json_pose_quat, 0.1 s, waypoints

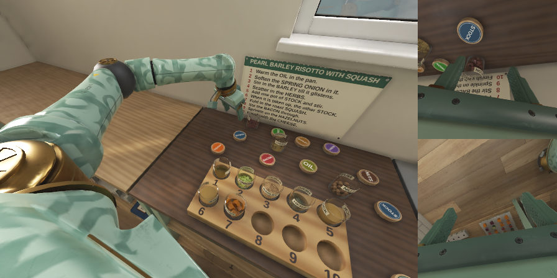R 29 -605 729, 0 -1 -100, -1 100 -1, 110. L 623 314 938, 37 -9 -93, 24 97 0, 72. Base. Head 40 45. Camera 155 52 1311, 54 45 -71, 64 -77 0
{"right": {"position": [0.029, -0.605, 0.729], "rotation": [0.001, -0.005, 1.000, -0.005], "gripper": 0.110}, "left": {"position": [0.623, 0.314, 0.938], "rotation": [0.191, 0.119, 0.974, -0.024], "gripper": 0.072}, "base": [0.000, 0.000, 0.000], "head": [0.699, 0.787]}

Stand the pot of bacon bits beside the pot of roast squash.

{"right": {"position": [0.028, -0.605, 0.729], "rotation": [0.000, 0.000, 1.000, 0.000]}, "left": {"position": [0.708, 0.268, 0.929], "rotation": [0.196, 0.069, 0.978, -0.013]}, "head": [0.688, 0.789]}
